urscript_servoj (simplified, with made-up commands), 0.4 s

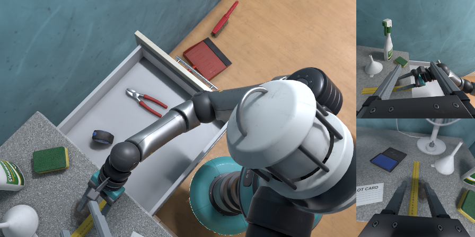R joints 42 -1 -51 92 -138 68 -8, 425 222 245, 27 72 -64, 93 -36 0, 48. L joints 0 68 31 133 -84 65 24, 386 217 461, 69 -57 -45, -43 -82 38, 80. Torso joints 312. Camera 214 118 1127, 8 -25 -97, -94 -33 0
right: servoj([0.7260, -0.0241, -0.8866, 1.6081, -2.4167, 1.1864, -0.1368])
right: rq_move(103)
left: servoj([0.0040, 1.1843, 0.5452, 2.3173, -1.4721, 1.1257, 0.4126])
left: rq_move(0)
set_torso([0.312])

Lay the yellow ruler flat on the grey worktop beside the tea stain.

halt
